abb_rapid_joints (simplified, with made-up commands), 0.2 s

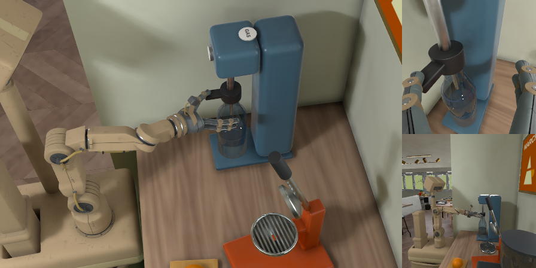R joints 6 -10 106 65 36 3, 459 74 292, 88 41 -23, 42 -91 -3, 106, tips 0 -63 122, 10 62 123, -10 61 123. Torso joints 473. Camera 307 -906 1540, 6 59 -81, 98 -17 -5
MoveAbsJ [5.8,-9.9,106.2,65.2,36.2,2.8], v10, fine, tool0;
g_MoveTo 105.9;
Set_thumb [0.0,-63.3,121.9];
Set_index [9.7,61.6,123.4];
Set_middle [-9.7,61.1,123.5];
Set_torso [472.6];

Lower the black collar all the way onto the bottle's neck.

MoveAbsJ [5.4,-10.0,107.9,66.7,35.1,-0.8], v60, fine, tool0;
Set_thumb [0.0,-59.7,123.5];
Set_index [9.7,61.5,123.5];
Set_middle [-9.7,60.9,123.5];
Set_torso [487.8];
